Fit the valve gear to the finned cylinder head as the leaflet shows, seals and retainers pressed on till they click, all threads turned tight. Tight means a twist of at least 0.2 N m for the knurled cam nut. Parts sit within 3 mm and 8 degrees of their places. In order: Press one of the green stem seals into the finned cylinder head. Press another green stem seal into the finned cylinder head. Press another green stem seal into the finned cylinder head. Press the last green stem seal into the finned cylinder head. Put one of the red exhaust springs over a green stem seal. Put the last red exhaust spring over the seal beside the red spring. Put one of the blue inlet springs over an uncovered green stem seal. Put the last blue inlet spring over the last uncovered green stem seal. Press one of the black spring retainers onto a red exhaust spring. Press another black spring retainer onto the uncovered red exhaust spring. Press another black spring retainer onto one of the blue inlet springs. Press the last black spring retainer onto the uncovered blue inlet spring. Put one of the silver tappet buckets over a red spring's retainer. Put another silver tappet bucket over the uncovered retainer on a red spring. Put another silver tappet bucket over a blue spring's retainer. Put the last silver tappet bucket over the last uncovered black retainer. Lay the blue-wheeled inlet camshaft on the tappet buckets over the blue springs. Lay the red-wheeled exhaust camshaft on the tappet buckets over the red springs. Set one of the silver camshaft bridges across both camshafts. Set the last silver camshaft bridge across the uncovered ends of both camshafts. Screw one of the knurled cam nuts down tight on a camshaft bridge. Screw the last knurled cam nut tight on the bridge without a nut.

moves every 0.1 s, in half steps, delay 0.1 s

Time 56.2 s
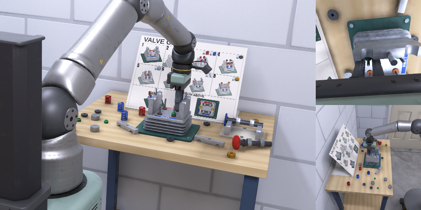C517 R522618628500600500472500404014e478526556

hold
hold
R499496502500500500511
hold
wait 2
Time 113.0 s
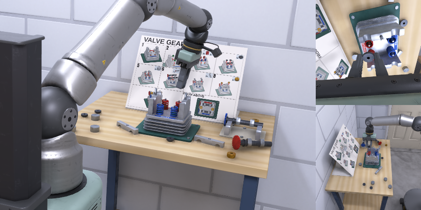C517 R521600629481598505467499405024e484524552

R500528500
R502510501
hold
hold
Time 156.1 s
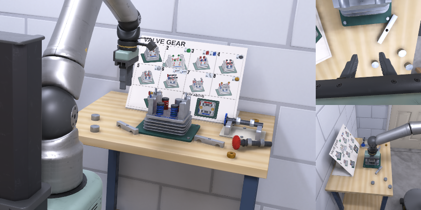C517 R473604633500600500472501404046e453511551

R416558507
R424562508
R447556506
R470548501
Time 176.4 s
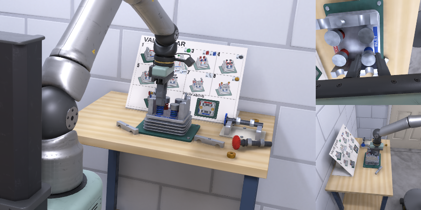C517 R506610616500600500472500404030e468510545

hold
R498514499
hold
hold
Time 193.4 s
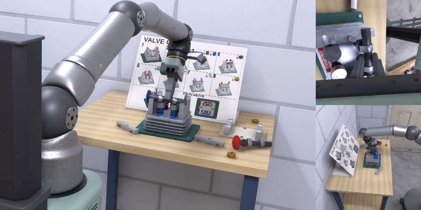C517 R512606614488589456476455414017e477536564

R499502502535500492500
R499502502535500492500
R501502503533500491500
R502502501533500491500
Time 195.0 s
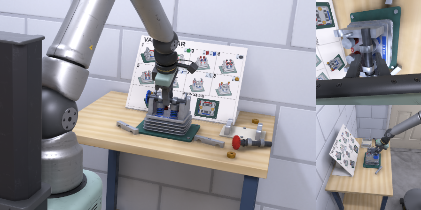C517 R512607615512590541475543413030e469499529

R499500502497500501500
R500500500485500505500
R500500500471500509500
R498502499464500510500
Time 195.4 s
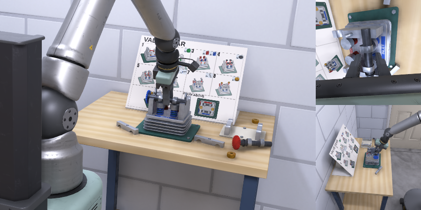C517 R512607615509594534474535410030e468500530

R499502497464500510500
R501500498465500508500
R500500500465500508500
R500500500466500511500
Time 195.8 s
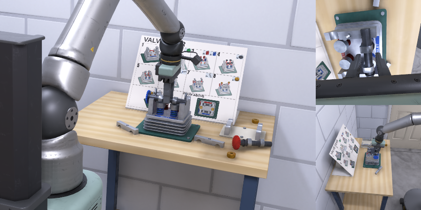C517 R512607614502600507472508404030e468506540

R501502498466500511500
R501502498464500510500
R498500499464500510500
R499500497464500510500
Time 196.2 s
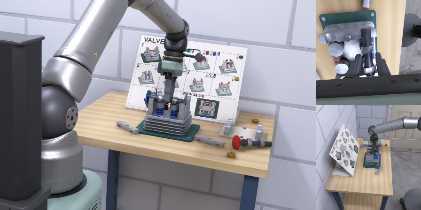C517 R512607614494598481473480406030e471517551

R499500497464498510500
R500502500466498511500
R501500498469500510500
R499500497479500505500
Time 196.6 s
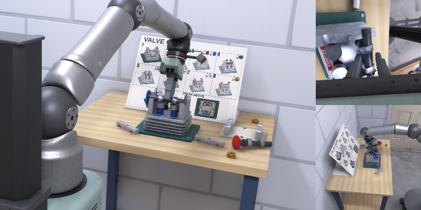C517 R512607614487589456476454414030e476532562

hold
hold
hold
R500500500500500500470
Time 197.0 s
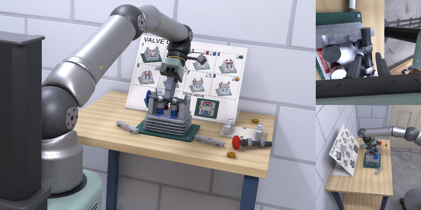C517 R512607614486586450477448418030e477539565

R500500500
hold
hold
R500500500503500499500
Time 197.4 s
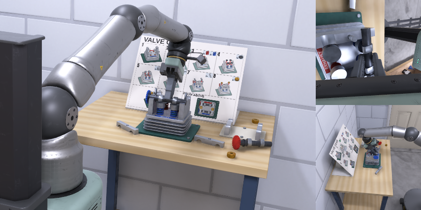C517 R512607614486586450477448418017e477539565

R502500501514500497500
R502500501526500493500
R500500500533500491500
R500500500533500491500
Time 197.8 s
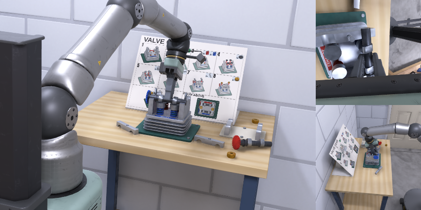C517 R512607614489592463475462411017e475531561

R500500500533500491500
R500500500533500491500
R500500500531500492500
R500500500531500492500
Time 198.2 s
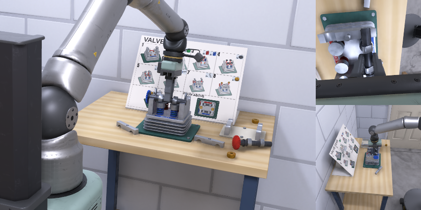C517 R512607614497599489473488405017e471516550

R501500503533500491500
R501500503533500491500
R501500503531500492500
R499500502533500493500
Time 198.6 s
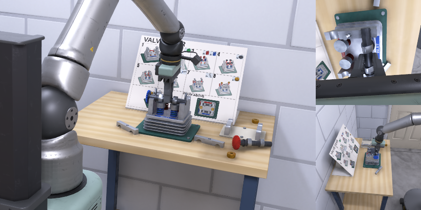C517 R512607614504599514473514405017e468506540

R499500502533500491500
R500500500531500492500
R502500501517500496500
R502500501504500500500
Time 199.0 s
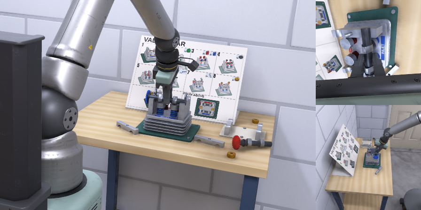C517 R512607615510593537475538411017e467500531

hold
R500500500
hold
R500500500505500498500
R500500500508500496500
R500500500505500498500
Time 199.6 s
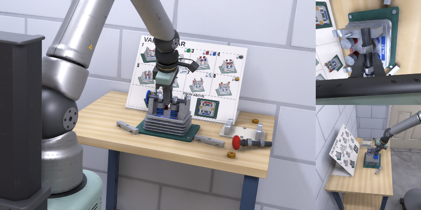C517 R512607615511592538475540412017e468499530

R500500500503500499515
hold
hold
hold
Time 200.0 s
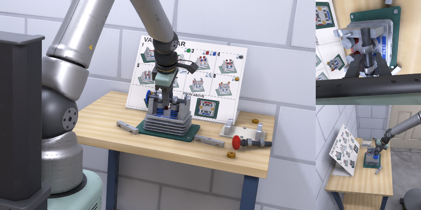C517 R512607615512590541475543413032e468499529

R502496501
R502474501
R505452498497498501500
R534446489491492501500
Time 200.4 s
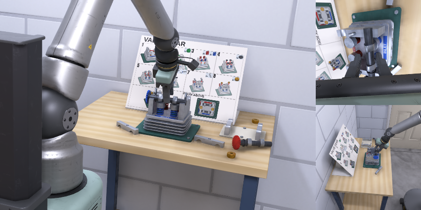C517 R512603615512591541475542413032e467498528

R566456482485484499500
R590476476483478500500e550518504
R595496474480476501500e563530513
R600512473480476501500
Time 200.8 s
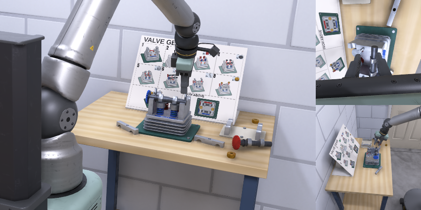C517 R527595610507595532487532406032e472499527

R598520472482476502500
R595524474482476502500
R595528474482476504500
R594534475483476504500
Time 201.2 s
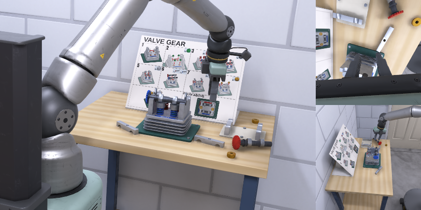C517 R549599604500598518505518402032e487509532

R595538474483478504500
R590542476483478504500
R586548476485478505500
R581558477487480506500
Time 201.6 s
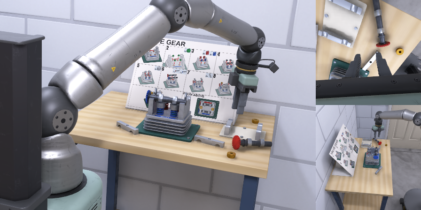C517 R569608599494600505522506403032e503527538

R575562481490482505500
R551558489493486502500
R526546493496492500500
R510524497
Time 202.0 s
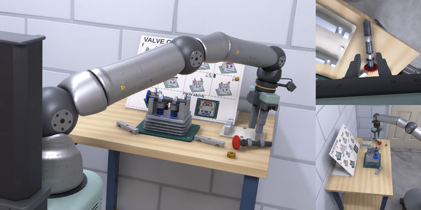C517 R582621595490599496534500406032e516554542

hold
hold
hold
hold
hold
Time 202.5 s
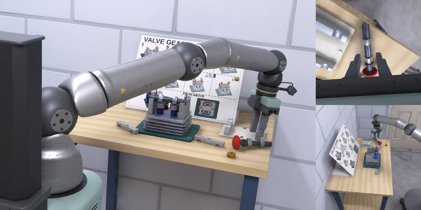C517 R583623594490599496534500406032e517558542

R501514503
R501530503
R500538500
R498534499
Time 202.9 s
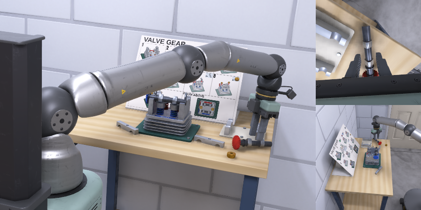C517 R583627595490599496534500406032e517560542

R500526500
R500518500
R500508500
hold
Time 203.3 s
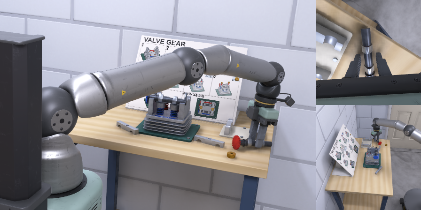C517 R583632594490599496534500406032e518561543

R500500500500500500468
hold
hold
hold
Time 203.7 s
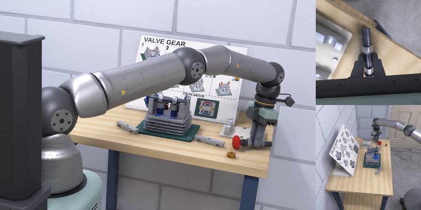C517 R583632594490599496534500406017e518561543

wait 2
R497476503
R489448507500502500500
R474422514501508498500
R456410522501512498500
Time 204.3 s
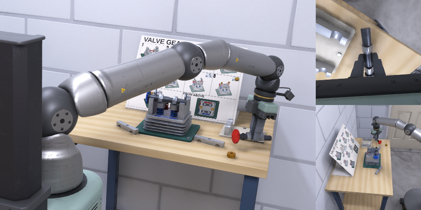C517 R581625596490599496533500405017e517558543

R443412528499514497500
R434422533499516497500
R430432538499520497500
R426434539499520497500
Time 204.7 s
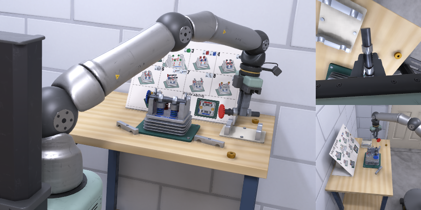C517 R569608602492600497521499402017e508540544

R421440539501520498500
R419446540501522498500
R418452542500522496500
R417456544500522496500
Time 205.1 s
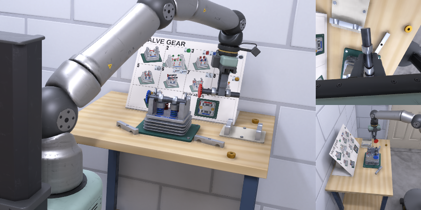C517 R551596611495600498504499400017e495527546

R413462544501522498500
R412470546501522498500
R410484548501524496500
R410500546501524496500
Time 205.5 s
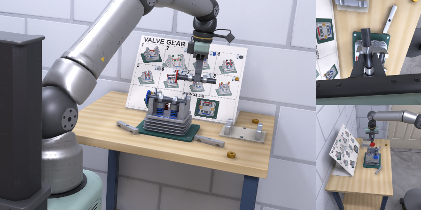C517 R532589622497600499487499401017e483520548

R423528540501520498500
R439554531501516498500
R466560517
R487548506500502500500
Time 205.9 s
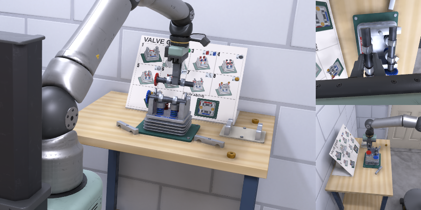C517 R517597630500600500473500404017e474519552

R500526500
hold
hold
hold
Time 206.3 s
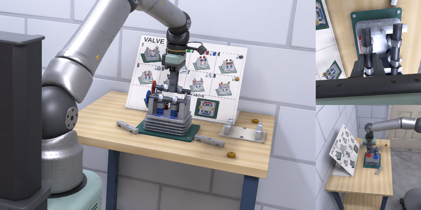C517 R516602630500600500473500404017e473520554

R500502500
R500508500
R500512500
R500514500
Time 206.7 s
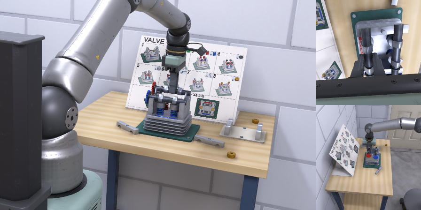C517 R516604630500600500473500404017e473521554

R501514498
R501512498
R500506500
hold
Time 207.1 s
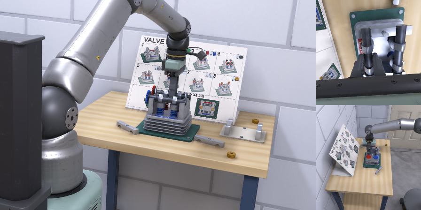C517 R516607630500600500473500404017e474521555

hold
R500502500500500500510
R500502500500500500508
hold
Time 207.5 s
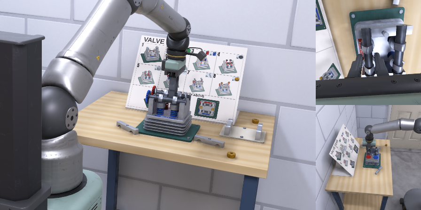C517 R516607630500600500473500404027e474522555

hold
R500486500
R500464500
R486448493500490500500
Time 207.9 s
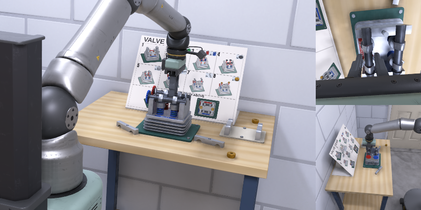C517 R516605630500600500473500404025e474521555

R461442483500470500500e485456465
R437454474500450500540
R421482464500438500540
R413510464500432500540
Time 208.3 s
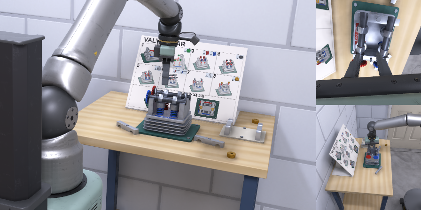C517 R506595626500600500500500400049e470513548

R415528464500432500540
R423546467500438500536
R429562472499446502500
R443572477499456502500
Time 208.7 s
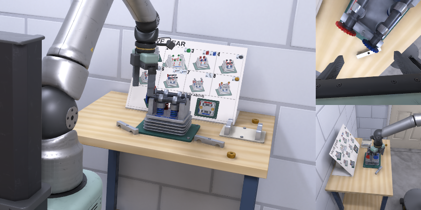C517 R488603618500600500548500412110e464505540

R459582483500466500500
R473578488500478500500
R485562494500490500500
R496540499
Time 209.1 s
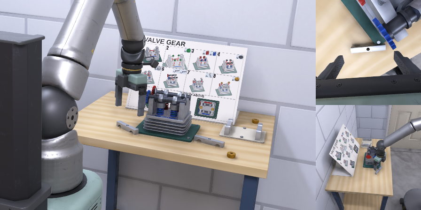C517 R480619614500600500566500425110e464506543

R500516500500500500500
hold
hold
R500518500
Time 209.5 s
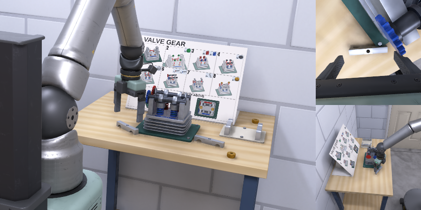C517 R480623614500600500567500425110e464508545

R500536500
R500544500
R500540500
R500530500
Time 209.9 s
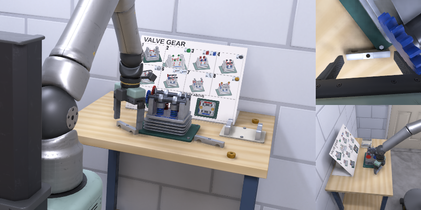C517 R480630614500600500566500425110e465511548

R499518502
R500508500
hold
R500500500
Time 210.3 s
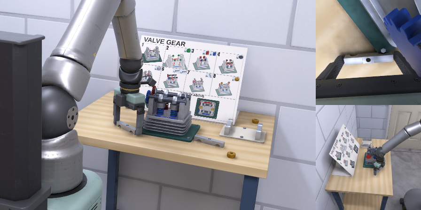C517 R480634614500600500566500425110e466513550

R500500500500498500460
R500500500500498500460
R500500500500500500490
R500500500500500500490
R500500500500500500490
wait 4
R500474500
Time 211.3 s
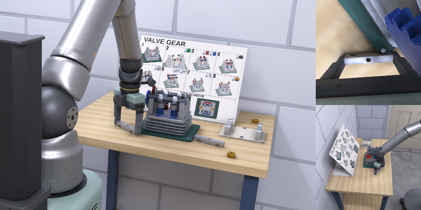C517 R480634614500600500567500426099e466513550

R500446500
R502422501500504500500
R507408503500508500500
R516400508500520500500
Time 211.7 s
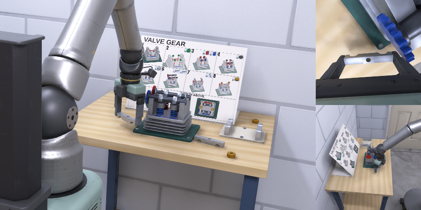C517 R480624615500600500566500425099e464508545

R527402514500536500500
R535408520497550501500
R545412523497558501500
R552422526500566500500
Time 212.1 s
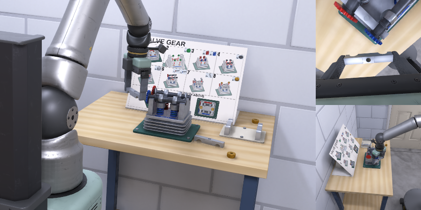C517 R485602617500600500545500411099e462504540

R555438529501574498500
R555474529500574500500e516524525
R550512527500566500500e520532531
R534536517500542500500
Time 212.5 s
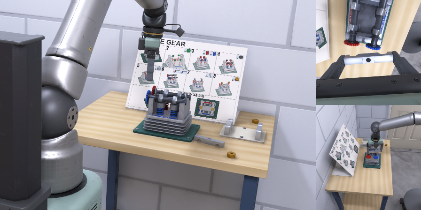C517 R497589623499600500493500400099e464507543

R512542507501518498500
R504528501
hold
hold
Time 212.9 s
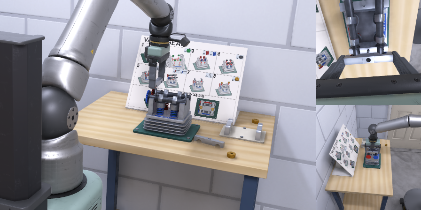C517 R502597626500600500472500404099e465511547

hold
R500504500
R500510500
R500514500
R500518500
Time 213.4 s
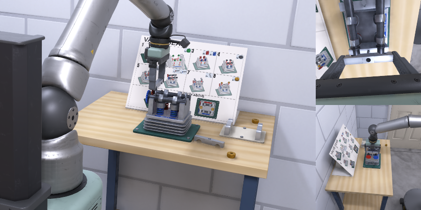C517 R502598626500600500473500404099e465511548

R500526500
R500532500
R500524500
R500512500
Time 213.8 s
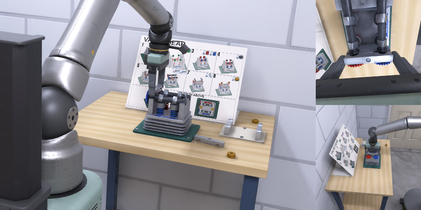C517 R502603626500600500473500404099e466512549

hold
hold
R500502500500500500511
hold
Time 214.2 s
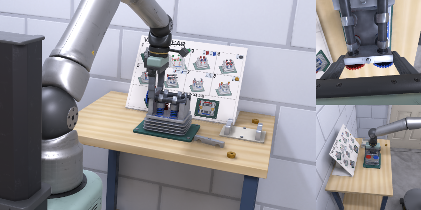C517 R502605626500600500473500404099e466513549

R500500500
hold
R500494500
R501474498500498500500
